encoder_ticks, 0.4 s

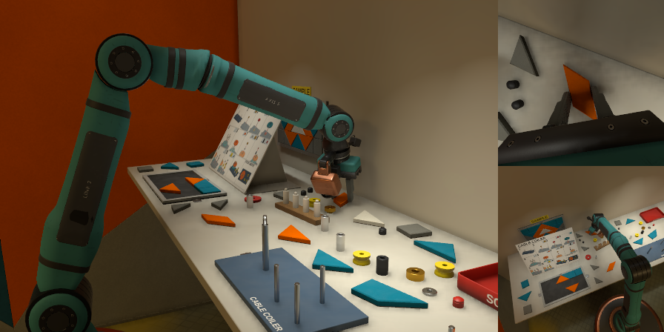R joints 25 14 98 13 55 135, 774 -280 19, 28 8 -96, 25 -97 0, 38. Camera -245 -1051 389, 64 74 -22, 75 -66 -3
2327,2209,3168,2195,2673,3581,38

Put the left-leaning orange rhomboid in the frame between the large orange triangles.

2327,2206,3157,2192,2687,3582,32
